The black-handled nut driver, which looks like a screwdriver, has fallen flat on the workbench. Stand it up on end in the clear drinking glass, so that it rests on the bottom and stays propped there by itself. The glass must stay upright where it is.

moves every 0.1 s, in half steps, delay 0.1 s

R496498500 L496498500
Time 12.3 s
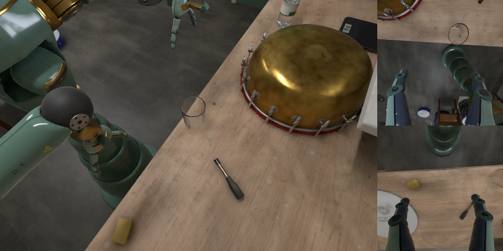C560 R451605298500600500554500584083t500451596i500549597e402569259 L491589373500600500446500416083t500550596i500451597e465556430

R497504501e502516501 L497504498e505512496
R498518499e505544503 L498518499e510544495
R498536499e505568503 L497536501e513570494
R497548501e505574503 L497546501e511574493
R497548501e505572503 L497546501e511572493
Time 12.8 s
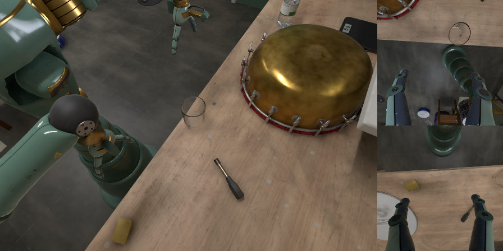C560 R451612298500600500554500584083t500450596i500549597e403582260 L491596373500600500446500416083t500550596i500451597e467568429

R496540500e505566503 L496540500e510566492
R496534500e505560503 L496534500e511562490
R496522500e508552502 L496522500e512558488
Re507530504 Le509538489
hold
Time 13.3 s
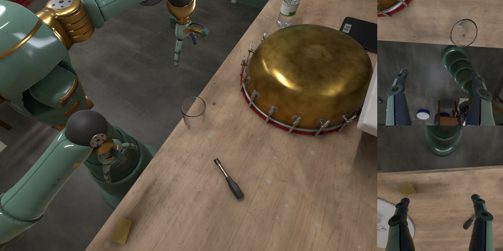C560 R451619298500600500554500584083t500450596i500549597e404596260 L491604373500600500446500416083t500550596i500451597e469584428

hold
hold
hold
R498500499 L504506481496504495500t500493500i500510500
L510516460492510490500t500488500i500512500
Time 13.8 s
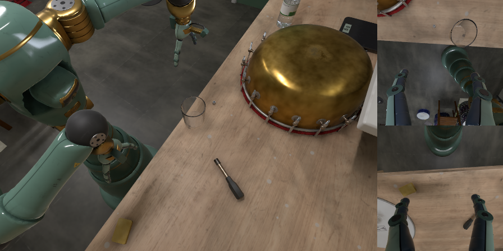C560 R451619298500600500554500584083t500450596i500549597e404596261 L492604371501600499445499416083t500548597i500452597e470584427

L517528436489514487500t500488500i500511500
L524534421486516485500t500490499i500510499
L526536413485518482500t500493500i500511500
L526536410486518480500t500495500i500511500
L526536410486518480500t500495500i500505500
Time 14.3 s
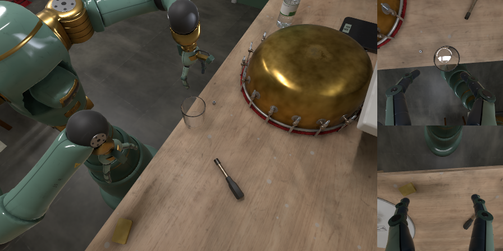C560 R451620298500600500554500584083t500450596i500549597e404596261 L499615348516597484432499427050t500532597i500472597e476589415

L527536411486518480500t500495500i500505500
L528536410487516478500t500493500
L528538410487516478500t500501500i500508499
L527538411487518476500t500489498i500523493
L527538411488518474500t500499500i500502500
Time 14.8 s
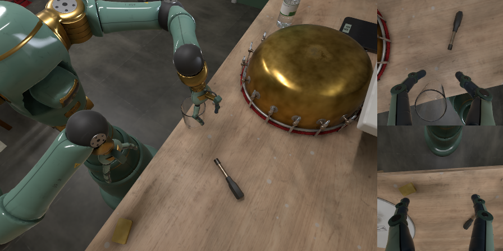C560 R451620298500600500554500584083t500450596i500549597e404596261 L508625323531590469421506438028t500524596i500485594e480596399

L527538411489518475500t500498500i500495501
L526542413489518475500
L524546417489518472500
L522546425490516471500
L518542439490514473500
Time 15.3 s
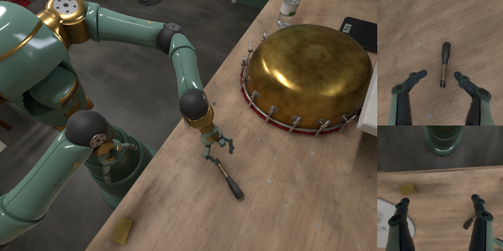C560 R451620298500600500554500584083t500450596i500549597e404596261 L515637300546577455416521451038t500525596i500476597e479603382

L514534453491512476500
L510526468494510483500
L505518480497506486500
L501510491
hold
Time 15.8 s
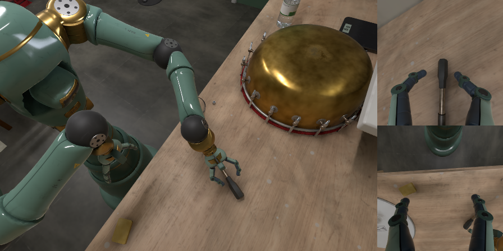C560 R451620298500600500554500584083t500450596i500549597e404596261 L518643294552569449416530455038t500525596i500476597e476607376

hold
hold
hold
L496496502
L496494502
L496496502
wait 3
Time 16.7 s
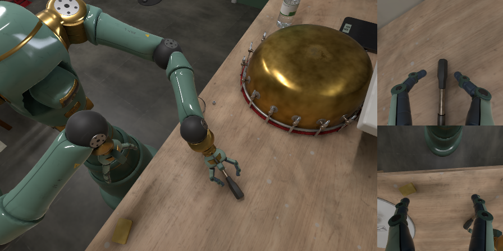C560 R451620298500600500554500584083t500450596i500549597e404596261 L517642294552569449416530455038t500525596i500476597e477607376

L504506498
L509518493
L511530490
L513538489
L513540489
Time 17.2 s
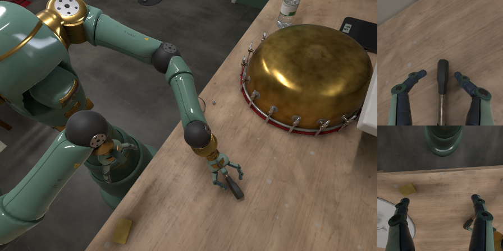C560 R451620298500600500554500584083t500450596i500549597e404596261 L521650291552569449416530455038t500525596i500476597e475609372

L510538492
L506532494
L502526497
L501516498
L500510500
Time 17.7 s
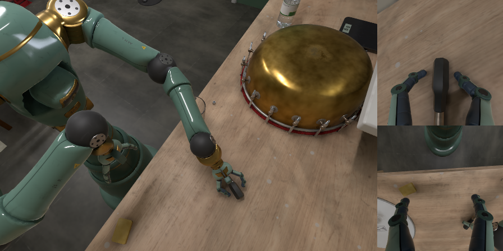C560 R451620298500600500554500584083t500450596i500549597e404596261 L523657289552569449416529455038t500525596i500476597e472612366

hold
hold
hold
Lt500495500i500505500
hold
Li500505500
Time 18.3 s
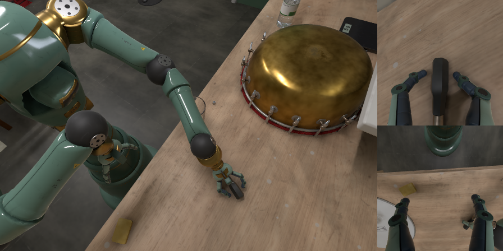C560 R451620298500600500554500584083t500450596i500549597e404596261 L523657289551569449416529455030t500520596i500479597e471612366

Lt500496500i500505500
Lt500496500i500505500
Li500505500
Lt500496501i500505500
Lt500499500i500501499
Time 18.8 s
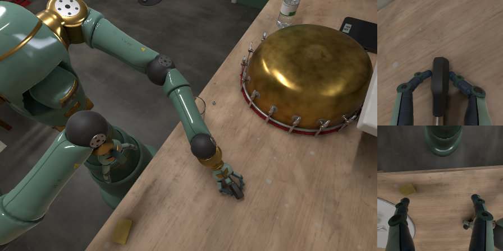C560 R451620298500600500554500584083t500450596i500549597e404596261 L523658289552569449416529455022t500516596i500484597e471612366

Lt500496499i500507498
hold
L495492501t500495499i500508498
L490480501
L486466503
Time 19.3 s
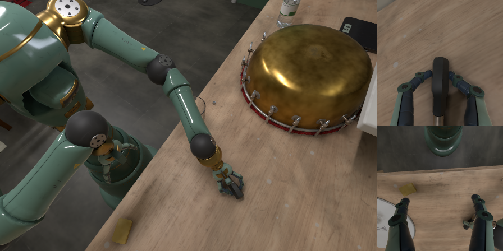C560 R451620298500600500554500584083t500450596i500549597e404596261 L522656289552569449416530455020t500515597i500485597e472612367

L481456505
L476450509
L475448515
L473454519
L474462520
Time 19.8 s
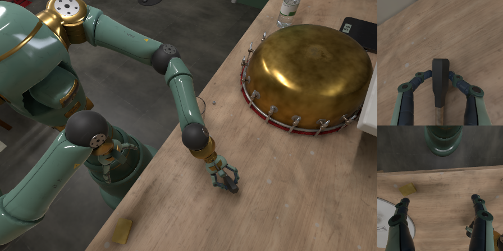C560 R451620298500600500554500584083t500450596i500549597e404596261 L517644292552569449416530455020t500515597i500485597e476608374

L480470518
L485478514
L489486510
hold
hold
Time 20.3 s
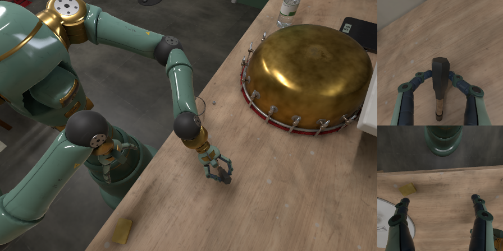C560 R451620298500600500554500584083t500450596i500549597e404596261 L514639295552569449416529455019t500515597i500485597e477607379

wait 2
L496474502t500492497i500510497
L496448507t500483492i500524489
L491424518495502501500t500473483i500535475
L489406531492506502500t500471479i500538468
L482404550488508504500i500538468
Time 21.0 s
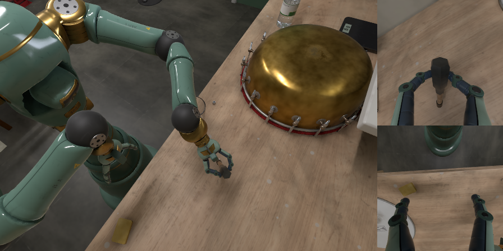C560 R451620298500600500554500584083t500450596i500549597e404596261 L513627297551568447415528455016t500513596i500486596e480601384

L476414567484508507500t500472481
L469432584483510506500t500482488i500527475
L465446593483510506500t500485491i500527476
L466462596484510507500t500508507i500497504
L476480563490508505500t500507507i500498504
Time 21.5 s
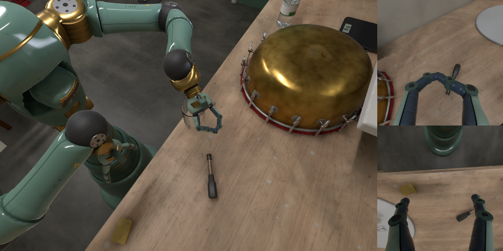C560 R451620298500600500554500584083t500450596i500549597e404596261 L505608320541561432410516460000t500502591i500497594e477595411

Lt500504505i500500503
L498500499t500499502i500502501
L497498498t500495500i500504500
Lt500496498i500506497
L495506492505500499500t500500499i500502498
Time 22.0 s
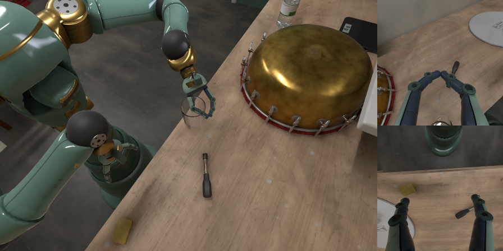C560 R451620298500600500554500584083t500450596i500549597e404596261 L504607323539560430409514461000t500505597i500496597e476594414

L496518479513502498500t500510500i500491500
L495532462523504497500t500518500i500481500
L491542448530506497500t500518500i500480500
L489548440534508497500i500485500
L490550438536510498500
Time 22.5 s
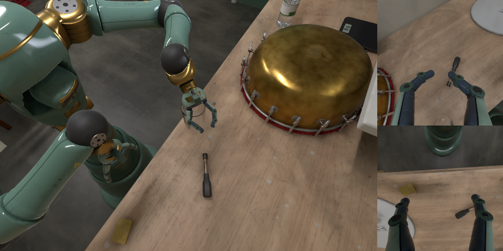C560 R451620298500600500554500584083t500450596i500549597e404596261 L503615314538572441408522468030t500522596i500481597e480596399

L490552438536510498500
L490552438537510501500
L491554441537510501500
L491554445536512503500
L493550454531512502500
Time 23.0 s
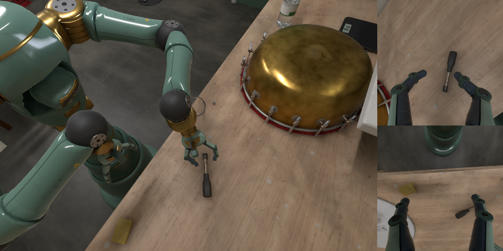C560 R451620298500600500554500584083t500450596i500549597e404596261 L501632297532589468405530488038t500525596i500476597e479597373

L494544466527510502500
L496536476521508503500
L497526486515506502500
L497516493509502501500
hold
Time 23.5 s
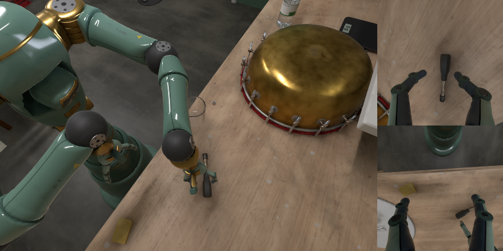C560 R451620298500600500554500584083t500450596i500549597e404596261 L500641290529594482404530500038t500525596i500476597e474598360

hold
hold
L499508502
L501522503
L502534501
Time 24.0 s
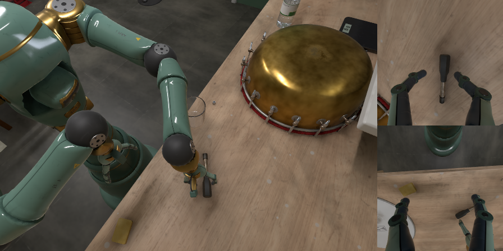C560 R451620298500600500554500584083t500450596i500549597e404596261 L500644290529594483404529500038t500525596i500476597e474599360

L503540502
L503542502
L502540501
L502532501
L502524501
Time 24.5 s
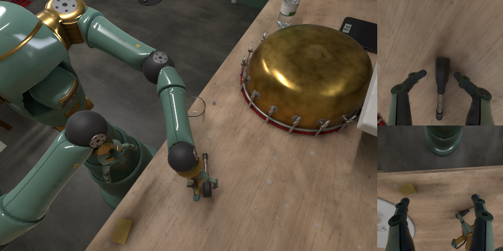C560 R451620298500600500554500584083t500450596i500549597e404596261 L501654290529594483404529500038t500525596i500476597e471604358

L500516500
L499508502
hold
L498500503
hold
hold
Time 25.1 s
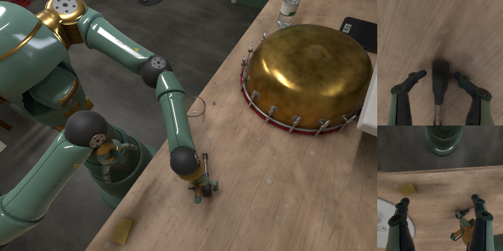C560 R451620298500600500554500584083t500450596i500549597e404596261 L502657290529594483404529500038t500524596i500476597e470605357

Lt500495500i500505500
hold
Li500505500
Lt500496500i500505500
Lt500496500i500505500
Lt500496500i500505500
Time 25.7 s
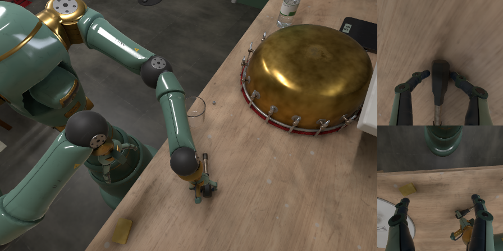C560 R451620298500600500554500584083t500450596i500549597e404596261 L502657290529594483404529500025t500518596i500482597e470605357

Lt500496500i500505500
Lt500496500i500503500
Lt500494498i500511496
Lt500482492i500527485
Lt500473483i500538470
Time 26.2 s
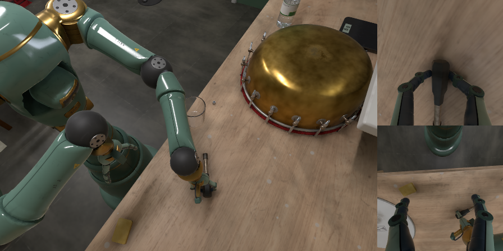C560 R451620298500600500554500584083t500450596i500549597e404596261 L502657290529594483404529500018t500515596i500486596e470605357

Lt500472481i500538468
L498486503t500471480
L497464505t500472481
L496438511495500501500t500473482
L497416521487498502500i500538468
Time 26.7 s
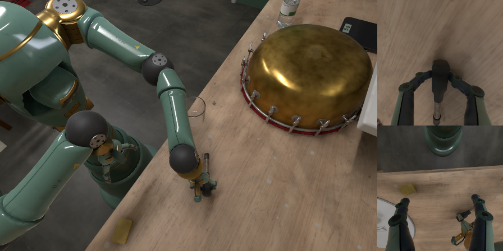C560 R451620298500600500554500584083t500450596i500549597e404596261 L502648291529594480404529499016t500513595i500486596e473602359

L497404533480498502500
L495402544470498503500
L494408552466498503500
L493416559463496503500
L491428565463496503500
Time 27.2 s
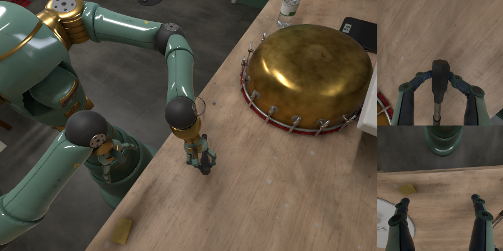C560 R451620298500600500554500584083t500450596i500549597e404596261 L501624303527585455404524488016t500513595i500486596e481595382

L492436572463496503500
L492444576463498503500
L490452578465498504500
L489460577465496504500
L490466575463496503500
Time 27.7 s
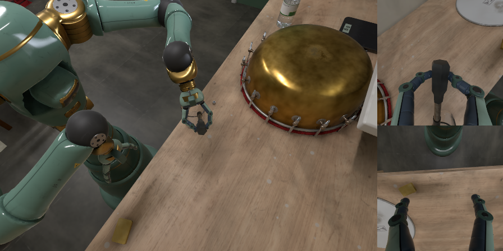C560 R451620298500600500554500584083t500450596i500549597e404596261 L499611322526568432403516479016t500513595i500486596e477595412

L490474571463498503500
L491480565463498503500
L494484552466496503500
L494490538470498503500
L494496522475498503500
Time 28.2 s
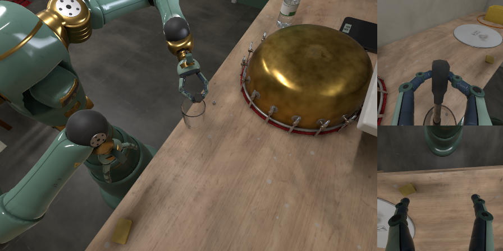C560 R451620298500600500554500584083t500450596i500549597e404596261 L498606338526542413404504473016t500513595i500486596e464591433

L497498512482498503500
L497498505490500501500
L496498502496500500500
hold
hold
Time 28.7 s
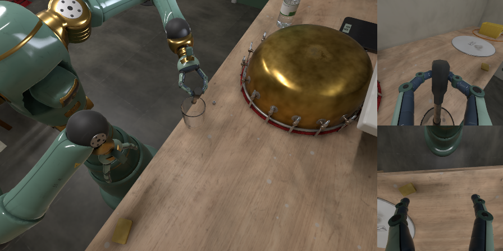C560 R451620298500600500554500584083t500450596i500549597e404596261 L498606339526536410404501472016t500513595i500486596e462590436

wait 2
L497498498
L496498495
hold
L495498497
hold
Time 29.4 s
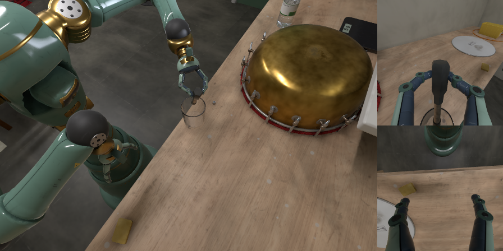C560 R451620298500600500554500584083t500450596i500549597e404596261 L498606338526536410404501472016t500513595i500486596e462590436

hold
L495512501
L493526503
L493538508
L492548509502500501500
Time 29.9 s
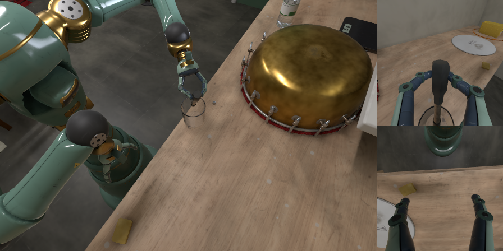C560 R451620298500600500554500584083t500450596i500549597e404596261 L497613340526536410404501472016t500513595i500486596e461591436

L491556511
L493558512503500499500
L493552512
L492546509
L493538508
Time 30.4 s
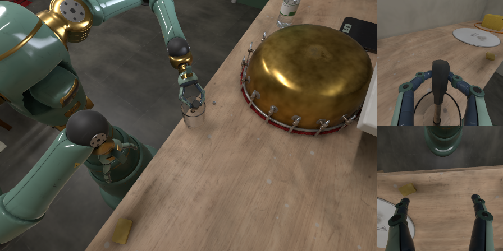C560 R451620298500600500554500584083t500450596i500549597e404596261 L496626342526537411404501472016t500513595i500486596e460593437

L494530506
L495522504
L495514501
L496504500
hold
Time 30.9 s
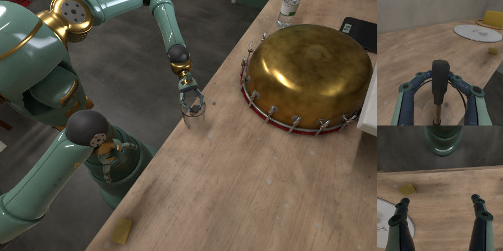C560 R451620298500600500554500584083t500450596i500549597e404596261 L496632344526537411404501472016t500513595i500486596e460594437

hold
Lt500485493i500524488
Lt500499500i500501500
Lt500502500i500498500
Lt500504500i500497500
Lt500511500i500490499
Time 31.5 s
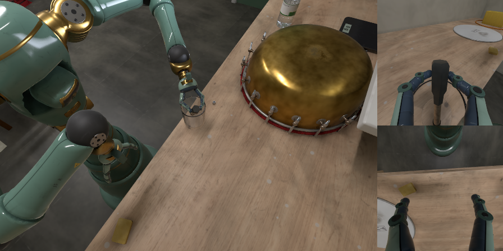C560 R451620298500600500554500584083t500450596i500549597e404596261 L496632344526537411404501472021t500515595i500484597e460594437

Lt500512501i500489500
Lt500508501i500492500
hold
hold
hold
L495490501
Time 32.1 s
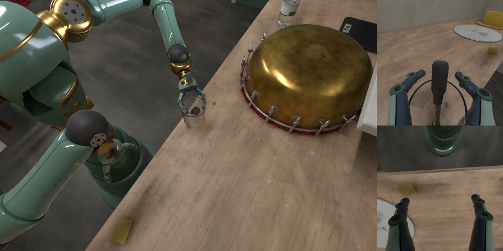C560 R451620298500600500554500584083t500450596i500549597e404596261 L496632344526537411404501472041t500526596i500474597e460594437

L493476508
L487460518
L483444529
L474438540500500500500
L466440552
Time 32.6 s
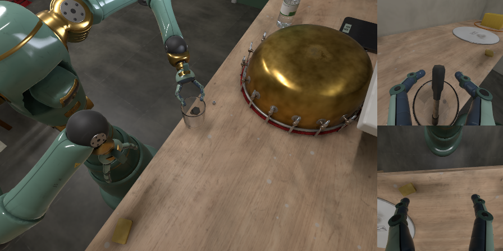C560 R451620298500600500554500584083t500450596i500549597e404596261 L493622349527537411404501472041t500526596i500474597e454585443

L463448557
L463458555
L467472548
L474482536
L482488522
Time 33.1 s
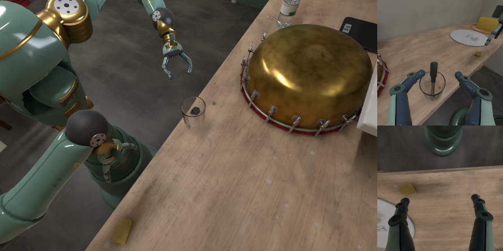C560 R451619298500600500554500584083t500450596i500549597e404596261 L484611364526537411404501472041t500526596i500474597e437579452

L491494511
hold
hold
hold
hold
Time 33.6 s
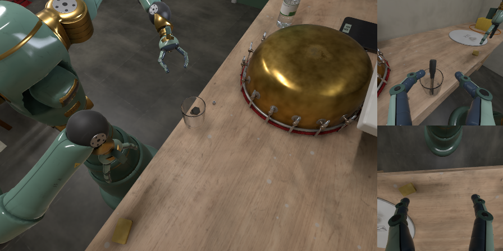C560 R451620298500600500554500584083t500450596i500549597e404596261 L484610365526537411404501472041t500526596i500474597e435579452

hold
L497498501
hold
hold
hold
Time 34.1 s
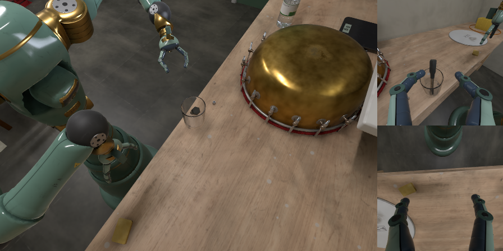C560 R451620298500600500554500584083t500450596i500549597e404596261 L484610365526537411404501472041t500526596i500474597e435579452

done
